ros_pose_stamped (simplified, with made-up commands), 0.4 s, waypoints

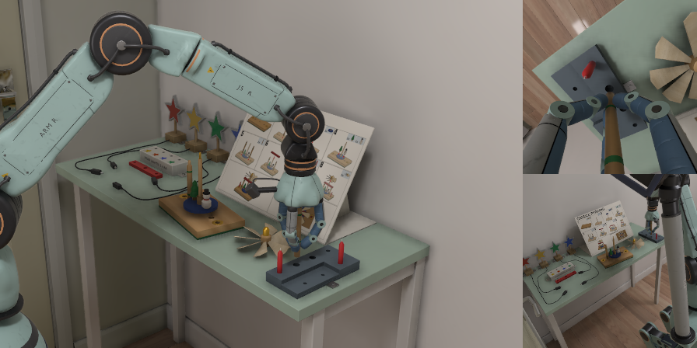R 467 -274 70, 0 -1 -100, 89 46 0, 8, tips 0 -11 147, 11 6 147, -11 6 146. Base. Camera -440 -1146 724, 63 68 -38, 74 -67 2
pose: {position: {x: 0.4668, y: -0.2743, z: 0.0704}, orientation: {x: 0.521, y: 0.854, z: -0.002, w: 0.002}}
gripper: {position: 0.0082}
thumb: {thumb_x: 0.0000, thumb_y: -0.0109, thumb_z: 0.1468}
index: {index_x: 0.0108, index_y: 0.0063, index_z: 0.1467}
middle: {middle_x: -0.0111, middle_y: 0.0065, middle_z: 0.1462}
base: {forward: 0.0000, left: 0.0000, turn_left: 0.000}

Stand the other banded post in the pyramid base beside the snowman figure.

pose: {position: {x: 0.4684, y: -0.1443, z: 0.0843}, orientation: {x: 0.330, y: 0.944, z: 0.007, w: -0.004}}
gripper: {position: 0.0000}
thumb: {thumb_x: 0.0000, thumb_y: -0.0038, thumb_z: 0.1434}
index: {index_x: 0.0023, index_y: 0.0009, index_z: 0.1423}
middle: {middle_x: -0.0048, middle_y: 0.0023, middle_z: 0.1424}
